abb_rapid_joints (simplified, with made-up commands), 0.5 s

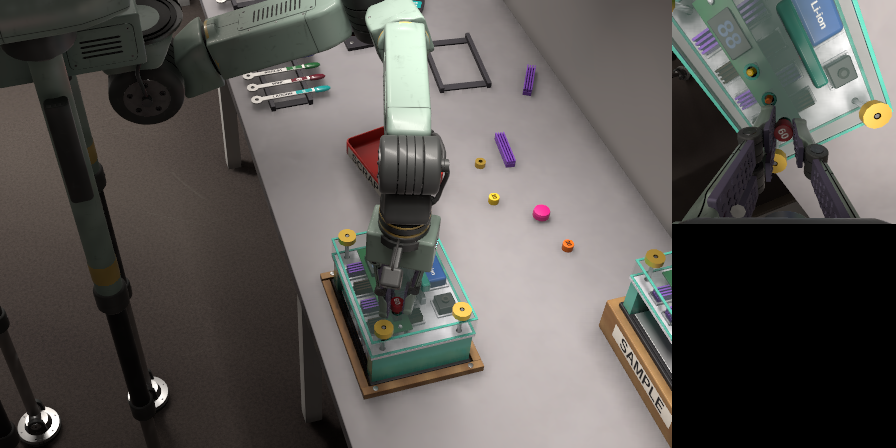R joints 7 108 85 100 71 92 13, 478 -430 129, 0 0 -100, 86 -51 0, 16. Torso joints 618. Base. Camera 164 -1179 1135, 20 65 -73, 96 -29 0
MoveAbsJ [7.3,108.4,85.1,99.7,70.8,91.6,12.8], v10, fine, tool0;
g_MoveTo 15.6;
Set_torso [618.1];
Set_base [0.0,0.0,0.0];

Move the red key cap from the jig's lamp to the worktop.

MoveAbsJ [7.7,109.9,83.5,97.1,69.2,93.6,14.2], v40, fine, tool0;
g_MoveTo 9.5;
Set_base [-0.2,-0.3,0.0];
